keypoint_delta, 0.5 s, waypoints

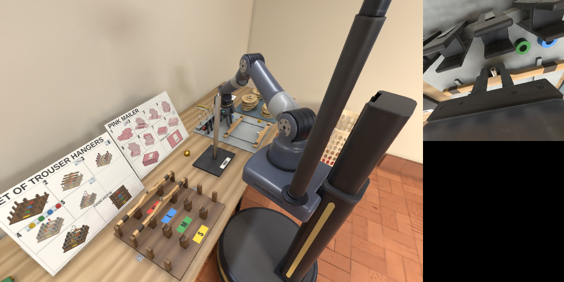R 148 748 1183, 22 97 -13, 49 0 87, 28. Base. Camera 776, 2 60 80, 100 -4 0

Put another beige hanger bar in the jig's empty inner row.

R500500500514500524486500476 B500500500
